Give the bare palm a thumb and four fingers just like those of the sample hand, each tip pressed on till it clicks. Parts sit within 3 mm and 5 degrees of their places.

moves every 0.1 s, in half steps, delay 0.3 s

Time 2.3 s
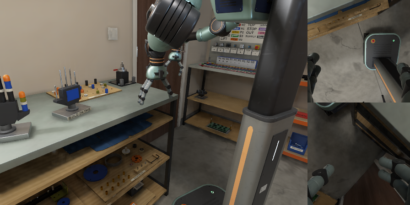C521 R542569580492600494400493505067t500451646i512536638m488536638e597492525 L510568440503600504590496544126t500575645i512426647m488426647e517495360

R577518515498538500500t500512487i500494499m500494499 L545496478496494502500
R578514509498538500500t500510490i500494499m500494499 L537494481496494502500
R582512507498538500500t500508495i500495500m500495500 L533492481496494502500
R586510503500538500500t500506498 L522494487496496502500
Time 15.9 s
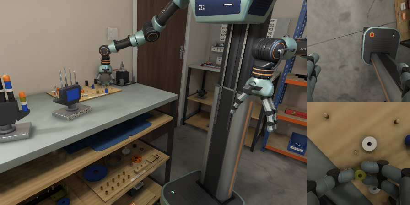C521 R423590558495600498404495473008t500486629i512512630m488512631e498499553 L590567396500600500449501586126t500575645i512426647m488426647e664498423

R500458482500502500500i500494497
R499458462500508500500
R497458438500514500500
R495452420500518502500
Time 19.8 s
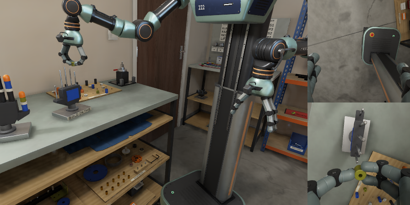C521 R414541457492600503404491527007t500487629i512511631m488512631e488499491 L590567396500600500449500586126t500575645i512426647m488426647e664497423

R502510502
R502508502
Rm500494496
Rt500504498m500495496
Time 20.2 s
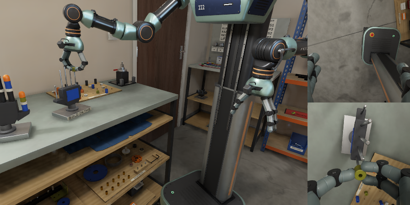C521 R414544457491600503404491527007t500487629i512511631m488512631e488500491 L590567396500600500449500586126t500575645i512426647m488426647e664497423

Rm500495497
hold
R502498502i500496498
hold
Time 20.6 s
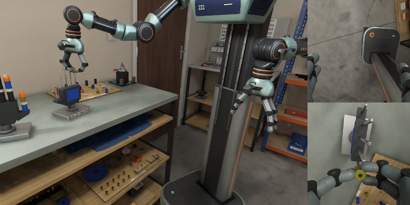C521 R414545457491600503404491527007t500487629i512511631m488511631e489500491 L590567396500600500449500586126t500575645i512426647m488426647e664497423

R502510502
R502530502
R502544502
R502550502500498502500
R502546502t500505498i500495498m500494497
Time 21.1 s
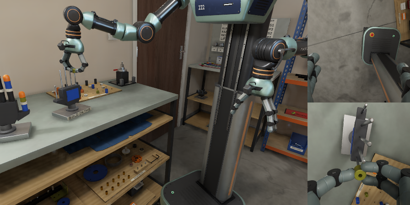C521 R414547457491600503404491527007t500487629i512511631m488511631e489501492 L590567396500600500449500586126t500575645i512426647m488426647e664497423

R502536502
R502522502i500495497m500494496
R502508502
hold
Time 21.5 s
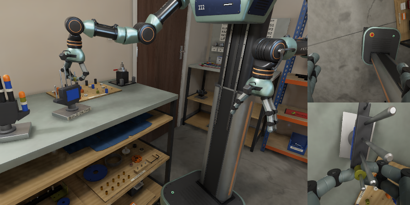C521 R414557457491600503404490526007t500487629i512511631m488511631e490502492 L590567396500600500449500586126t500575645i512426647m488426647e664497423

hold
hold
Rt500503499i500497499m500497499
Rt500499500i500499500m500499500
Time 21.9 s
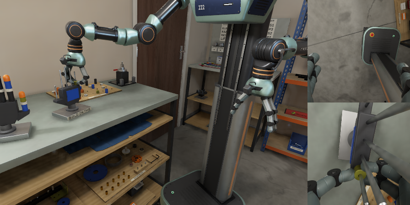C521 R414559457490600503404490526007t500487629i512511631m488511631e490502492 L590567396500600500449500586126t500575645i512426647m488426647e664497423

Rt500498500i500502500m500502500
Rt500497500i500503500m500503500
Rt500496500i500504500m500504500
Rt500495500i500507500m500506500
hold
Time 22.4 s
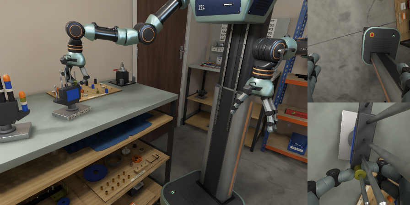C521 R414559457491600503404490526011t500485630i512513631m488513631e490502492 L590567396500600500449500586126t500575645i512426647m488426647e664497423

Ri500503500
hold
hold
R500480502
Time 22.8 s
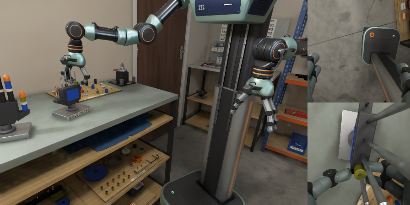C521 R414559457491600503404490526021t500480630i512519631m488518631e490502492 L590567396500600500449500586126t500575645i512426647m488426647e664497423

R500452502
R502430500
R502422500
R506436511500502498500
R510466527500504498500
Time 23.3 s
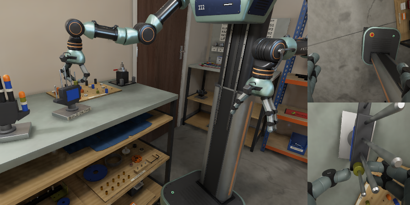C521 R414553457490599503404490526022t500480630i512519631m488519631e490501492 L590567396500600500449500586126t500575645i512426647m488426647e664497423

R515498548500506500500
R521524566500510500500
R525538581500512500500
R526546589500512500500
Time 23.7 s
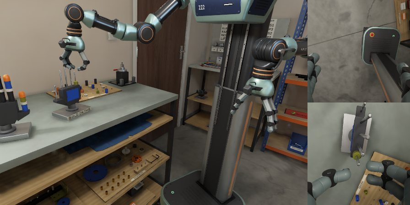C521 R415543460491600503405490528022t500480630i512519631m488519631e490503496 L590567396500600500449500586126t500575645i512426647m488426647e664497423

R527550593500510500500
R530554597500510498500
R529552593500508498500
R529552593500508500500
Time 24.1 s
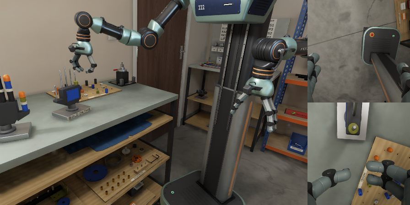C521 R420552477491599504407490536022t500480630i512519631m488519631e496510512 L590567396500600500449500586126t500575645i512426647m488426647e664497423

R529552591500508500500
R529552595500508500500
R528546587500506500500
R528546583500506500500
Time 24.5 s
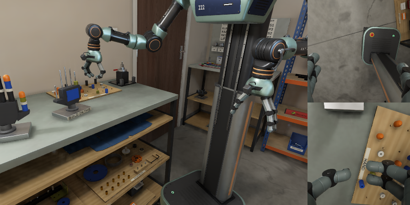C521 R426563497491600504410490542022t500480630i512519631m488519631e503512532 L590567396500600500449500586126t500575645i512426647m488426647e664498423

R521538568
R518530556
R511518535
hold
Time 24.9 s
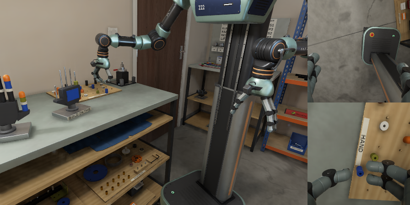C521 R431574515492600505412491546022t500480630i512519631m488519631e509510547 L590567396500600500449500586126t500575645i512426647m488426647e664498423

hold
hold
R502498500
R502502500
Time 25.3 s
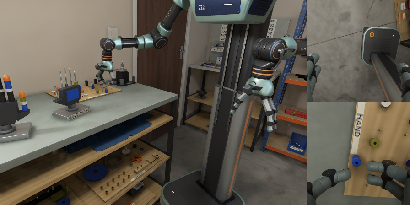C521 R433577521492600504412491546022t500480630i512519631m488519631e510508550 L590567396500600500449500586126t500575645i512426647m488426647e664498423

R504518497
R505534493
R503540495
R502536498
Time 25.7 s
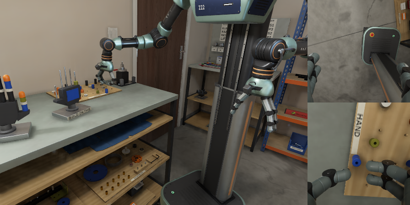C521 R433578521492600505412491546022t500480630i512519631m488519631e510509549 L590567396500600500449500586126t500575645i512426647m488426647e664498423

R502526500
R502516500
hold
hold
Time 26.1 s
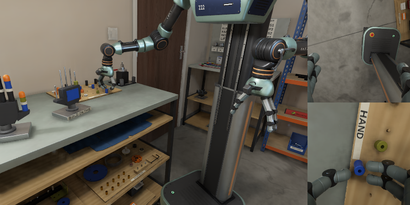C521 R433586521492600504412491546022t500480630i512519631m488519631e511511545 L590567396500600500449500586126t500575645i512426647m488426647e664498423

hold
R502498500
hold
R502498498
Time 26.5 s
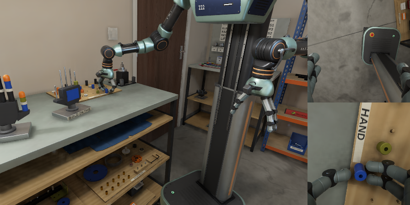C521 R433588520492600505412491546022t500480630i512519631m488519631e511512545 L590567396500600500449500586126t500575645i512426647m488426647e664498423

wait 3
Rt500507500i500494500m500495500
hold
Ri500494500m500495500
Rt500503500i500494500m500494500
Rt500503500i500494500m500494500
Rt500498499i500499499m500499499
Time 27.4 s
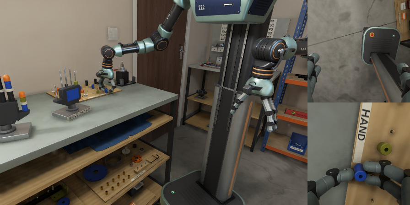C521 R433587520492600505412491546011t500486630i512514631m488515631e511512545 L590567396500600500449500586126t500575645i512426647m488426647e664498423

Rt500501498i500498498m500499498
Rt500505496i500496497m500497497
Rt500508496i500495497m500495497
Rt500506497i500495497
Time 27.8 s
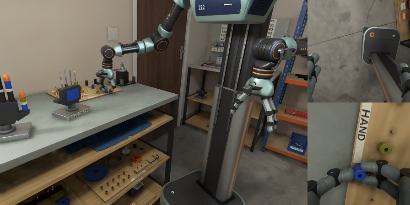C521 R433587520492600505412491546009t500485629i512511631m488512631e511512545 L590567396500600500449500586126t500575645i512426647m488426647e664498423

Rt500507497i500494497m500494498
hold
R502488500
R500470498i500493497m500494497
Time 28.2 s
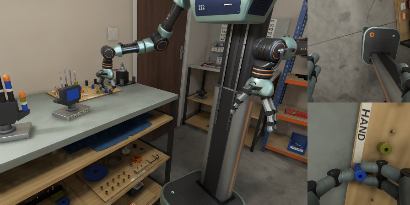C521 R433588520492600505412491546007t500486629i512511631m488512630e511512545 L590567396500600500449500586126t500575645i512426647m488426647e664498423

R496454486
R492448469500498500500
R485444450500496500500
R481440434500494500500
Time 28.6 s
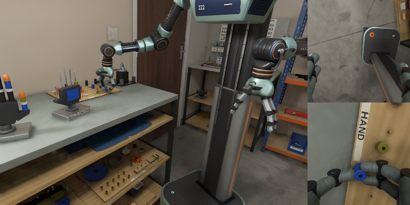C521 R433582519492600505412491546007t500487629i512511631m488512631e510511546 L590567396500600500449500586126t500575645i512426647m488426647e664498423

R477434424500492500500
R477434420500492500500
R474432417500492500500
R475434419500492500500
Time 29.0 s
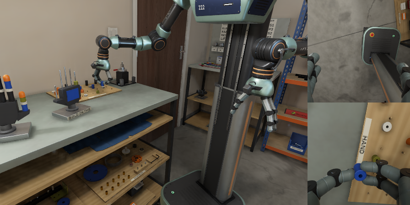C521 R429570507491600504410491542007t500487629i512511631m488512631e506512538 L590567396500600500449501586126t500575645i512426647m488426647e664498423

R475434419500492500500
R476436416500494500500
R476436416500494500500
R476436416500494500500
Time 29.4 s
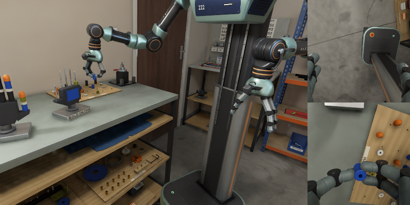C521 R423556489491600503407491537007t500487629i512511631m488512631e499511522 L590567396500600500449501586126t500575645i512426647m488426647e664498423

R474436415
R474440417500496502500
R477442418500496502500
R480450428500496500500
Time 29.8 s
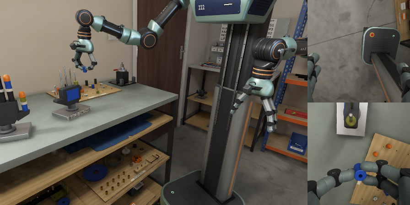C521 R418544472492600503406491533007t500487629i512511631m488512631e491506504 L590567396500600500449500586126t500575645i512426647m488426647e664498423

R482458440
R485466452498498502500
R492478469
R496490486
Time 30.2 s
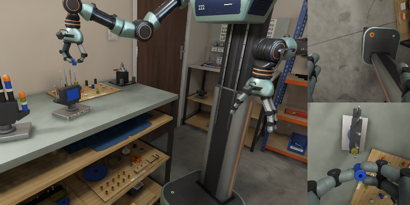C521 R412533456491600503405491531007t500487629i512511631m488512631e485496490 L590567396500600500449500586126t500575645i512426647m488426647e664497423

R500496498500500500500
hold
R502498502
hold
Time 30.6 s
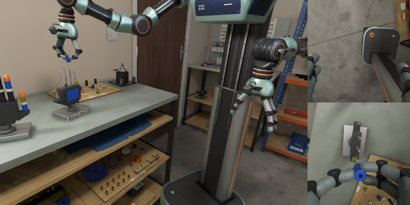C521 R411531451491600503405490530007t500487629i512511631m488512631e484493486 L590567396500600500449500586126t500575645i512426647m488426647e664497423

hold
R503498504
hold
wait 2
R502514502
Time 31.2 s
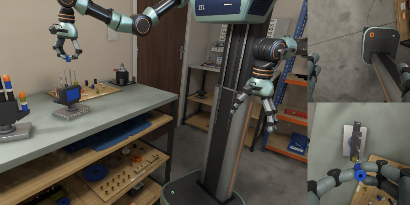C521 R411531452491600503405490530007t500487629i512511631m488512631e484493486 L590567396500600500449500586126t500575645i512426647m488426647e664497423

R502526500
R504528501
R502520502
R502516502
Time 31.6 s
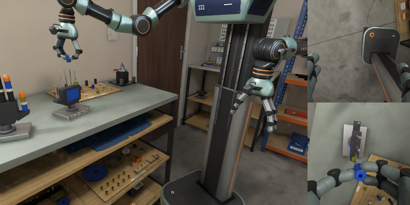C521 R411533452491600503405490530007t500487629i512511631m488512631e485494487 L590567396500600500449500586126t500575645i512426647m488426647e664497423

R502510502
R502508502
R502510502
hold
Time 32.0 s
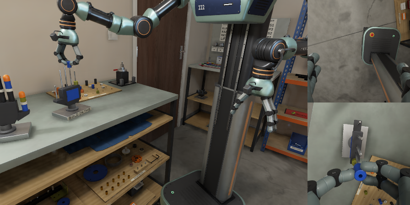C521 R411537452491600503405490530007t500487629i512511631m488512631e485495487 L590567396500600500449500586126t500575645i512426647m488426647e664497423

R502508500500500500500
hold
R502498502t500506497i500493495
hold
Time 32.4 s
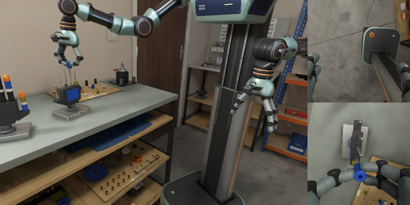C521 R411538451490600503405490530007t500487629i512511631m488512631e486495487 L590567396500600500449500586126t500575645i512426647m488426647e664498423

hold
R503496504
R503496504
hold
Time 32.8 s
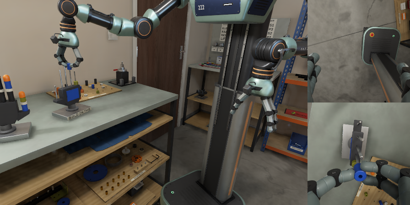C521 R411539451490599503405490530007t500487629i512511631m488512631e486495487 L590567396500600500449500586126t500575645i512426647m488426647e664497423

hold
R503514504
R503534504
R505552503
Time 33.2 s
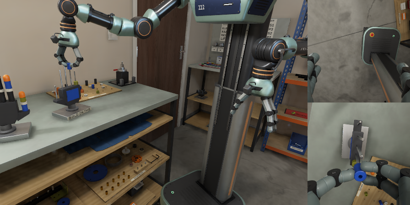C521 R411539452490599503405490530007t500487629i512511631m488512631e486495487 L590567396500600500449500586126t500575645i512426647m488426647e664497423

R503558504
R503556504
R505548503
R505536503
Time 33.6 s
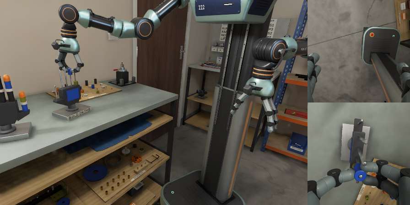C521 R411548451490599503405490530007t500487629i512511631m488512631e487496487 L590567396500600500449500586126t500575645i512426647m488426647e664497423

R503528504
R503516504
hold
hold
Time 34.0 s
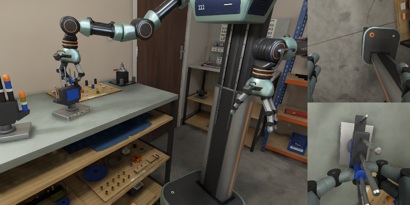C521 R411556451490599503405490530007t500487629i512511631m488512631e487497487 L590567396500600500449500586126t500575645i512426647m488426647e664497423

hold
Rt500503499i500496498m500497499
Rt500501500i500499500m500499500
Rt500498500i500502500m500502500
Rt500497500i500503500m500503500
R503498504t500496500i500504500m500504500
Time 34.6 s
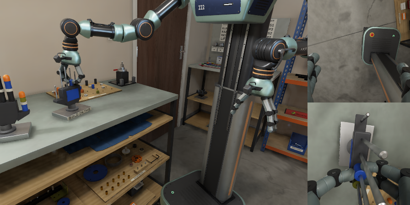C521 R411557451490599503405490530007t500487629i512511631m488512631e487497487 L590567396500600500449500586126t500575645i512426647m488426647e664497423

Rt500494500i500507499m500506500
Rt500496500i500507499
Ri500504499
Ri500501500
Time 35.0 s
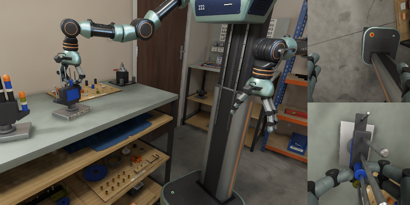C521 R411557452490599503405490530015t500483629i512515632m488515631e488497487 L590567396500600500449500586126t500575645i512426647m488426647e664497423

hold
R502482500
R502452502
R502428502
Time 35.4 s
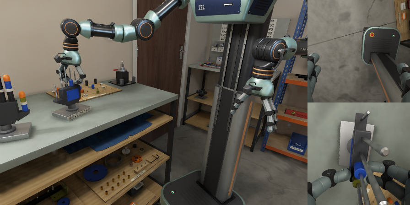C521 R411557452490599503405490530022t500480629i512520631m488519631e488497487 L590567396500600500449500586126t500575645i512426647m488426647e664497423

R502422502
R501436510
R501454524500498500500
R502480544500496498500
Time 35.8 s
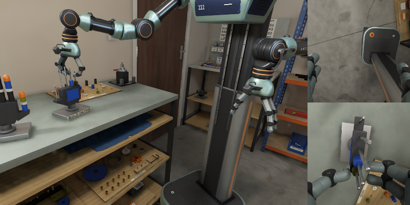C521 R411545452490599502405490530022t500480629i512519631m488519631e487497488 L590567396500600500449500586126t500575645i512426647m488426647e664497423

R501498566500494498500
R500514587500492500500
R500522599500492500500
R500528605500492500500
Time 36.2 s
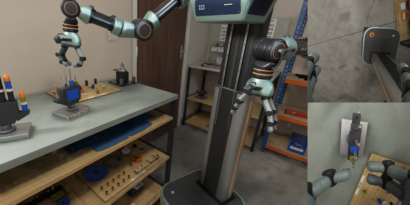C521 R411540460490600502404490528022t500480629i512519631m488519631e486499494 L590567395500600500449500586126t500575645i512426647m488426647e664497423

R501528607500494500500
R502528603502494500500
R502528601
R502524587500496500500
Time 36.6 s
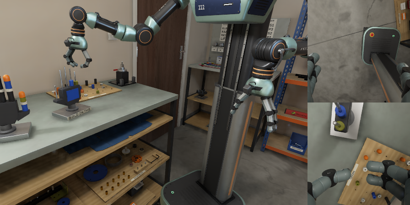C521 R411545482490599502403490523022t500480629i512519631m488519631e488504512 L590567396500600500449500586126t500575645i512426647m488426647e664497423

R500520575
R501512552
R501506524
hold
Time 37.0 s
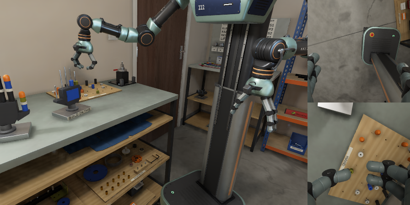C521 R411551500490599502402490520022t500480629i512519631m488519631e490504527 L590567396500600500449500586126t500575645i512426647m488426647e664498423

hold
hold
hold
hold
